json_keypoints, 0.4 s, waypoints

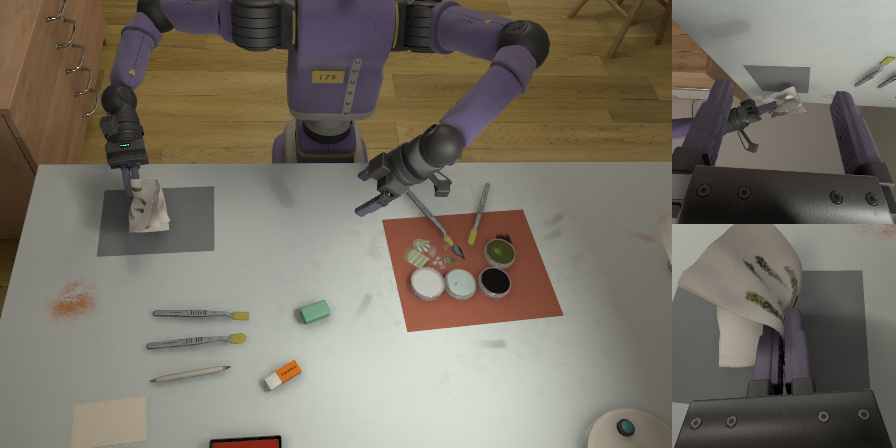R 319 -395 61, 91 16 -38, 18 -98 0, 2. L 385 18 140, -10 -57 -82, 99 -17 0, 68. Camera 983 -156 958, -54 12 -83, 8 99 9
{"right": {"points": [209.9, -414.4, 105.9, 317.3, -384.0, 60.7, 321.2, -405.4, 60.8]}, "left": {"points": [397.3, 86.2, 238.6, 428.5, 10.5, 140.5, 342.3, 25.6, 140.5]}}

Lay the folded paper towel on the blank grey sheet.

{"right": {"points": [209.3, -413.6, 92.3, 318.9, -384.4, 52.0, 322.3, -404.1, 52.0]}, "left": {"points": [397.3, 86.0, 238.6, 428.4, 10.3, 140.5, 342.2, 25.4, 140.5]}}
